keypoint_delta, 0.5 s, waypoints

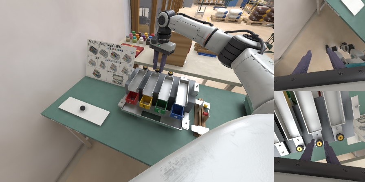R 129 371 543, 0 100 0, -68 0 73, 37. L -412 270 -11, 0 100 0, 89 0 46, 61. Base. Head -27 46. Camera 1361, 0 72 69, 100 0 0

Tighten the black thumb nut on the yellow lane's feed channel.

R500499499516501557483501447 L500500500 B500500500
